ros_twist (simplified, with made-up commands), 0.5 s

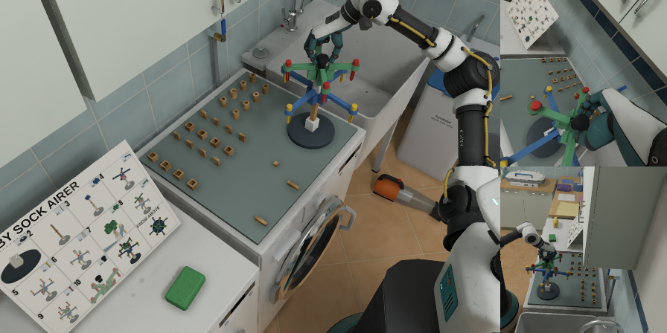R 387 -615 1165, -2 2 -100, 100 -2 -2, 30, tips 14 22 124, 25 67 126, 6 68 125, -10 43 56, -22 42 51. Base. Camera 463 367 1901, 8 -61 -79, -99 -13 0

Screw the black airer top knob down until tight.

twist: {linear: {x: 0.000, y: -0.001, z: 0.001}, angular: {x: 0.03, y: -0.01, z: 1.11}}
gripper: {position: 0.042}
thumb: {thumb_x: 0.002, thumb_y: -0.004, thumb_z: 0.000}
index: {index_x: -0.002, index_y: 0.014, index_z: -0.002}
middle: {middle_x: 0.002, middle_y: 0.012, middle_z: 0.000}
ring: {ring_x: 0.000, ring_y: -0.006, ring_z: 0.016}
little: {little_x: 0.000, little_y: -0.006, little_z: 0.010}
cmd_vel: {linear: {x: 0.000, y: 0.000}, angular: {z: 0.000}}
